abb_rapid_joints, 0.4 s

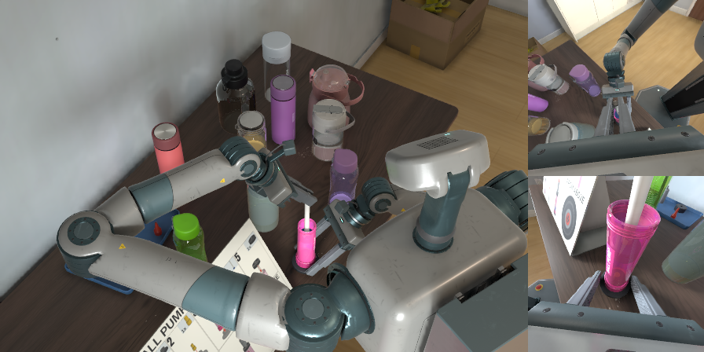R joints 17 31 -45 131 -131 71 -15, 408 12 767, 16 70 -69, 98 -22 0, 70. L joints 96 42 -89 133 -77 54 -11, 408 11 1020, -10 -60 -79, -99 17 0, 10. Torso joints 666. Base. Camera -386 584 2245, 56 -32 -76, -53 -85 -3
T_ROB_R: MoveAbsJ [16.8,30.8,-45.3,131.4,-130.8,71.0,-14.6], vmax, fine, tool0;
T_ROB_R: g_MoveTo 70.1;
T_ROB_L: MoveAbsJ [95.9,42.3,-88.6,133.5,-76.9,53.6,-10.6], vmax, fine, tool0;
T_ROB_L: g_MoveTo 10.1;
Set_torso [665.8];
Set_base [0.0,0.0,0.0];

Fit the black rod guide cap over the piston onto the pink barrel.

T_ROB_R: MoveAbsJ [16.8,30.7,-45.5,131.5,-130.9,71.3,-14.5], vmax, fine, tool0;
T_ROB_R: g_MoveTo 60.3;
T_ROB_L: MoveAbsJ [88.0,41.9,-94.0,133.7,-88.8,50.5,-10.2], vmax, fine, tool0;
T_ROB_L: g_MoveTo 0.0;
